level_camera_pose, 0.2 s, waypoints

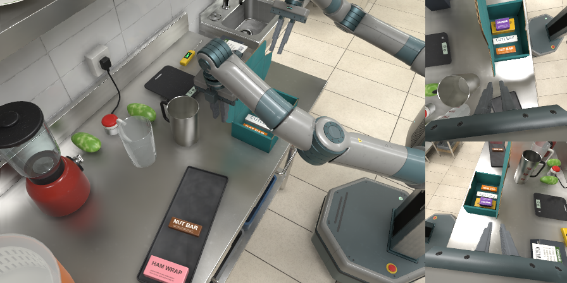R 232 785 1051, -30 84 -46, -85 -2 53, 22. L 14 773 701, 6 99 13, 85 2 -53, 20. Base. Camera 968, -1 79 61, 100 1 0
R558696513470584454415498553022 L504693425506599513585502447020 B500500500

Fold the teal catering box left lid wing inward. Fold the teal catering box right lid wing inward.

L503693425506599513585502447020
